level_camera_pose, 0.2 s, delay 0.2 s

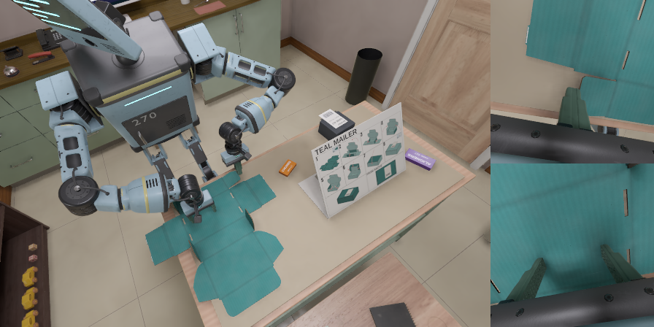R -259 894 430, 0 100 0, -88 0 -47, 85. L -113 874 620, 5 98 -20, -87 -5 -49, 0. Base. Camera 917, -8 79 60, 100 10 0
R435723358500600500412500453085 L472719405505598480413495451000 B500500500

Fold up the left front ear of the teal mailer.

R435727358501600501412501453085 L468715403485591462418467453000
